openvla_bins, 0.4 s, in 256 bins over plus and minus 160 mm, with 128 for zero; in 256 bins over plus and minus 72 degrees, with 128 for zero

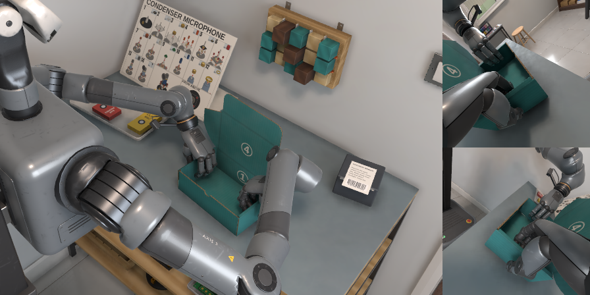R 89 170 1319, -7 75 66, -78 -45 43, 29, tips 17 24 123, 26 72 124, 6 69 124, -15 69 121. L -76 68 1447, -8 73 68, -71 -52 48, 7, tips 16 -37 121, 25 -60 123, 6 -61 123, -14 -61 120. Camera 1059, 7 -74 -67

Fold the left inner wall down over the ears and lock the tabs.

101 98 100 147 133 158 76 128 128 128 128 127 128 128 128 128 128 128 128 128 127 128 128 128 128 0 128 128 128 128 128 128 128 129 128 128 129 128
